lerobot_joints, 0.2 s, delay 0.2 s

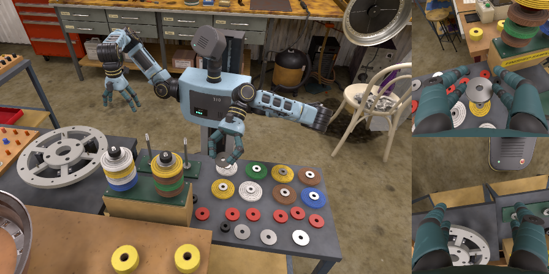R joints 13 137 16 108 -36 99 114, 329 -315 985, 0 0 -100, 0 100 0, 112, tips 19 -66 131, 19 66 131, -19 66 131, -19 -66 131. L joints 116 54 -78 121 -104 84 -30, 507 154 993, 78 -11 -62, -14 -99 0, 42, tips 19 29 131, 19 -29 131, -19 -33 131, -19 29 131. Torso joints 439. Base. Camera 1088 273 1610, -71 -21 -67, -29 96 1
{"right_j1.pos": 13.3, "right_j2.pos": 136.8, "right_j3.pos": 15.5, "right_j4.pos": 107.8, "right_j5.pos": -36.0, "right_j6.pos": 99.4, "right_j7.pos": 113.6, "right_grip.pos": 100, "right_thumb_x.pos": 18.6, "right_thumb_y.pos": -65.8, "right_thumb_z.pos": 131.2, "right_index_x.pos": 18.6, "right_index_y.pos": 65.7, "right_index_z.pos": 131.2, "right_middle_x.pos": -18.6, "right_middle_y.pos": 65.7, "right_middle_z.pos": 131.2, "right_ring_x.pos": -18.6, "right_ring_y.pos": -65.7, "right_ring_z.pos": 131.2, "left_j1.pos": 116.2, "left_j2.pos": 54.0, "left_j3.pos": -77.7, "left_j4.pos": 120.6, "left_j5.pos": -104.5, "left_j6.pos": 84.5, "left_j7.pos": -30.1, "left_grip.pos": 38, "left_thumb_x.pos": 18.6, "left_thumb_y.pos": 29.5, "left_thumb_z.pos": 131.2, "left_index_x.pos": 18.6, "left_index_y.pos": -29.1, "left_index_z.pos": 131.0, "left_middle_x.pos": -18.6, "left_middle_y.pos": -32.8, "left_middle_z.pos": 131.5, "left_ring_x.pos": -18.6, "left_ring_y.pos": 29.4, "left_ring_z.pos": 131.1, "t1.pos": 439.5, "forward.pos": 0.0, "left.pos": 0.0, "turn_left.pos": 0.0}

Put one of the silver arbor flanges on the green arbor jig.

{"right_j1.pos": 13.4, "right_j2.pos": 136.7, "right_j3.pos": 15.5, "right_j4.pos": 107.9, "right_j5.pos": -36.0, "right_j6.pos": 99.4, "right_j7.pos": 113.6, "right_grip.pos": 100, "right_thumb_x.pos": 18.6, "right_thumb_y.pos": -65.8, "right_thumb_z.pos": 131.2, "right_index_x.pos": 18.6, "right_index_y.pos": 65.7, "right_index_z.pos": 131.2, "right_middle_x.pos": -18.6, "right_middle_y.pos": 65.7, "right_middle_z.pos": 131.2, "right_ring_x.pos": -18.6, "right_ring_y.pos": -65.7, "right_ring_z.pos": 131.2, "left_j1.pos": 120.9, "left_j2.pos": 34.2, "left_j3.pos": -77.8, "left_j4.pos": 113.7, "left_j5.pos": -103.2, "left_j6.pos": 87.2, "left_j7.pos": -21.2, "left_grip.pos": 38, "left_thumb_x.pos": 18.6, "left_thumb_y.pos": 30.0, "left_thumb_z.pos": 130.7, "left_index_x.pos": 18.6, "left_index_y.pos": -29.5, "left_index_z.pos": 131.1, "left_middle_x.pos": -18.6, "left_middle_y.pos": -10.8, "left_middle_z.pos": 126.5, "left_ring_x.pos": -18.6, "left_ring_y.pos": 11.5, "left_ring_z.pos": 126.2, "t1.pos": 439.9, "forward.pos": 0.0, "left.pos": -0.1, "turn_left.pos": 0.0}
